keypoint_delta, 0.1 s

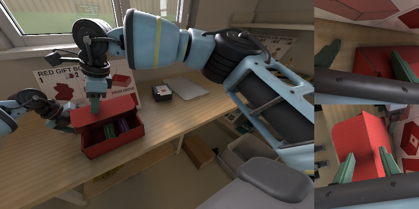R -217 225 279, -38 93 -2, -45 -16 88, 47. L -347 393 329, 37 89 25, 79 -45 42, 96. Base. Head -25 39. Camera 438, 0 63 78, 100 0 0

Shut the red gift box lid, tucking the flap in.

R500502502498499505502500497 L502502500496504495502499500 B500500500
